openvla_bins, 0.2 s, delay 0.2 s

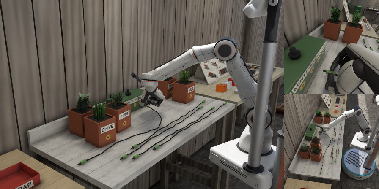R 17 71 1869, -35 75 56, 63 -25 74, 0, tips 25 50 155, 26 78 157, 9 64 90, -15 61 80, -31 59 73. Base. Camera 1573, 0 -95 -33

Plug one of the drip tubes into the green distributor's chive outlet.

120 129 133 128 129 128 1 128 129 128 128 127 127 128 128 128 128 128 128 128 128 128 128 128 128
